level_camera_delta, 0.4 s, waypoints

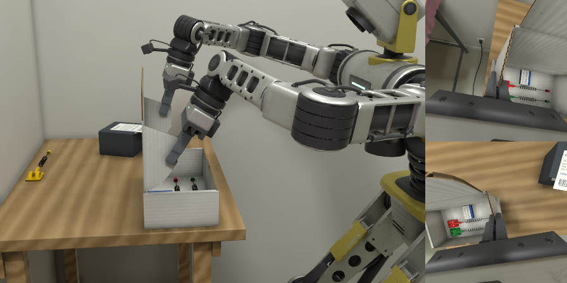R -121 296 1247, -31 95 -5, -17 0 99, 2. L -79 330 971, -52 85 -4, -8 0 100, 2. Base. Camera 485, 0 29 96, 100 -1 0

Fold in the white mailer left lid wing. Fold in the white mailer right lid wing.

R525515499496510527501 L515517506498491527501 B500500500
